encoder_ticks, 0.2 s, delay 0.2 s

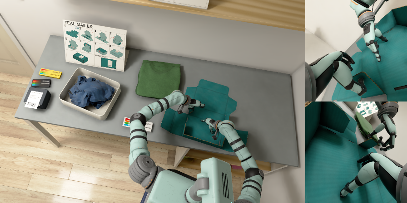R joints 54 25 -47 79 74 -67 9, 539 -13 10, 0 0 -100, 53 85 0, 62, tips 13 -11 103, 13 90 103, 5 37 63. L joints 61 41 -54 69 116 -47 -36, 606 90 64, 12 -27 -96, -41 87 -29, 32, tips 12 -9 91, 13 -70 91, 5 -37 62. Torso joints 244. Base. Camera -124 168 1496, 41 13 -90, 39 -92 5
2659,2338,1508,2952,2894,1282,2152,62,13,-11,103,13,90,103,5,37,63,2737,2511,1436,2835,3372,1511,1634,32,12,-9,91,13,-70,91,5,-37,62,244,0,0,2048

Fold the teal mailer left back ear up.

2655,2330,1505,2937,2890,1294,2138,47,15,4,107,14,91,102,6,37,62,2749,2424,1424,2760,3334,1540,1620,32,13,-9,91,13,-69,91,5,-37,62,244,0,0,2048
